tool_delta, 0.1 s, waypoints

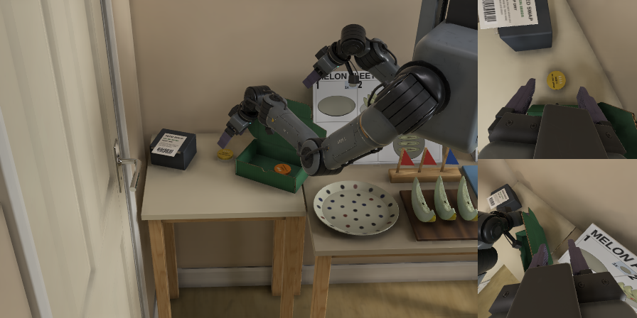R 223 1000 1797, -47 81 35, 60 0 80, 42. L -28 1194 1772, -40 87 29, 58 0 81, 84. Base. Camera 1289, 0 59 81, 100 0 0

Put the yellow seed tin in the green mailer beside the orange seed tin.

R499500501500500500500 L507502505500501499500 B500500499
